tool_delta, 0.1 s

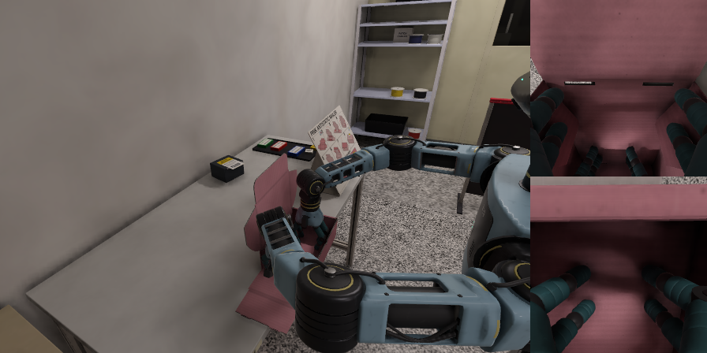R 114 664 764, 0 100 0, 89 0 -46, 44, tips 19 -32 130, 19 28 130, -19 33 131, -19 -31 130. L 33 641 630, 16 94 30, -89 0 46, 99, tips 19 58 131, 19 -57 131, -19 -59 131, -19 56 131. Base. Camera 1501, -2 48 88, 100 5 0

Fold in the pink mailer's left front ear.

R500500512500500500505t500499501i500505501m500499501r500497500 L473503511500500500502t500501500i500499500m500497500r500504499 B500500500
